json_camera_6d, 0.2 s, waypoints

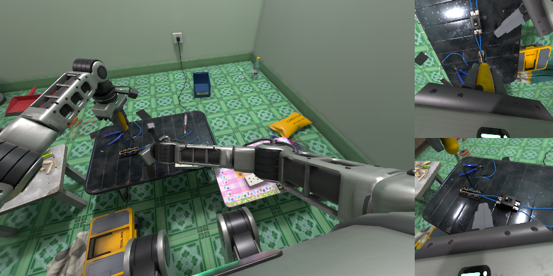R -238 39 642, -59 -3 81, 67 -58 47, 0. L -315 -50 590, 0 62 78, -12 78 -62, 27. Base. Head -15 50. Camera 889, 0 -64 -77
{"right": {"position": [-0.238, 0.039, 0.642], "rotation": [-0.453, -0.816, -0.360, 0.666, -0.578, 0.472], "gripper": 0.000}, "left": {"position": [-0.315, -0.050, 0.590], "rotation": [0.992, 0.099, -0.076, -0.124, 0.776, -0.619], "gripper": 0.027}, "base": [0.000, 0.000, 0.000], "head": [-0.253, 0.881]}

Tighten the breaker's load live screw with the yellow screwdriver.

{"right": {"position": [-0.239, 0.039, 0.642], "rotation": [-0.453, -0.815, -0.360, 0.666, -0.578, 0.471], "gripper": 0.000}, "left": {"position": [-0.315, -0.050, 0.589], "rotation": [0.992, 0.098, -0.075, -0.124, 0.777, -0.618], "gripper": 0.000}, "base": [0.000, 0.000, -0.080], "head": [-0.253, 0.881]}
